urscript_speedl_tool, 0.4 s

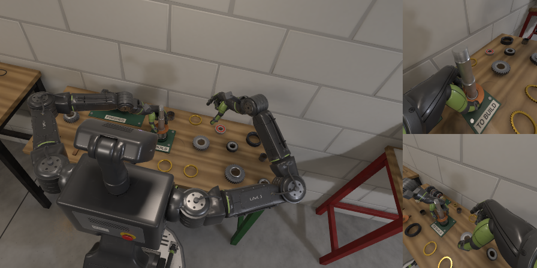R 134 817 719, -51 86 -5, -14 -3 99, 54, tips 15 0 124, 15 94 126, 6 44 74, -10 40 66, -21 39 59. L -66 1013 786, 37 88 -29, -60 -2 -80, 32, tips 15 -14 124, 16 -77 126, 6 -45 63, -10 -43 56, -22 -42 50. Base. Camera 1895, 9 80 59, 99 -12 0

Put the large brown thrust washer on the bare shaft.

speedl(in_tool([0.000, 0.000, 0.000, 0.00, 0.00, 0.00]), a=5) # right
rq_move(110) # right
set_thumb([0.000, 0.000, 0.000]) # right
set_index([0.000, 0.000, 0.000]) # right
set_middle([0.000, 0.000, 0.000]) # right
set_ring([0.000, 0.000, 0.000]) # right
set_little([0.000, 0.000, 0.000]) # right
speedl(in_tool([-0.004, 0.001, 0.007, 0.00, 0.00, 0.00]), a=5) # left
rq_move(210) # left
set_thumb([0.000, 0.000, 0.000]) # left
set_index([0.000, 0.000, 0.000]) # left
set_middle([0.000, 0.000, 0.000]) # left
set_ring([0.000, 0.000, 0.000]) # left
set_little([0.000, 0.000, 0.000]) # left
set_base([0.000, 0.000, 0.000])
